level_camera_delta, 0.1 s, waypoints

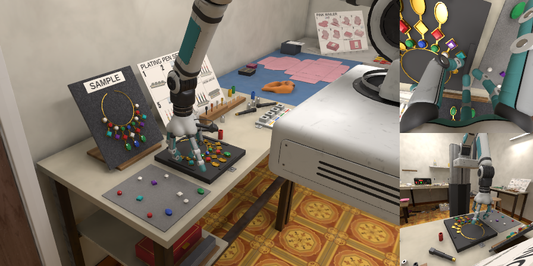R -50 570 916, 0 100 1, -98 0 -21, 25, tips 0 -21 147, 113 -37 129, 12 17 147, -12 17 146, -109 -35 133. Base. Camera 1371, 0 47 88, 100 0 0

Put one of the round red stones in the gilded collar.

R437500456499516501501t500500500i500500500m500500500r500500500l496499496 B500499500
